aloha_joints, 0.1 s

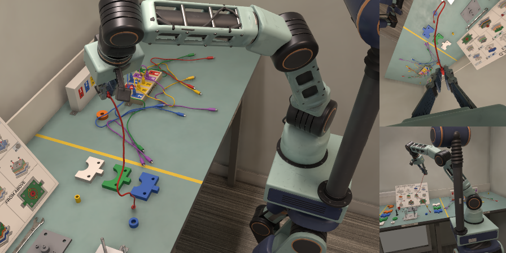R joints -74 28 -41 53 -13 97 -109, 460 313 1367, 41 -33 -85, 59 81 -3, 10. Torso joints 406. Base. Camera 25 926 1928, 27 -68 -68, -93 -36 0
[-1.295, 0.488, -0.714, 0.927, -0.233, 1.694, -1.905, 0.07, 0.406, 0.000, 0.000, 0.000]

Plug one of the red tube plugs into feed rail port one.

[-1.316, 0.436, -0.692, 0.875, -0.310, 1.724, -2.060, 0.00, 0.405, 0.000, 0.000, 0.000]
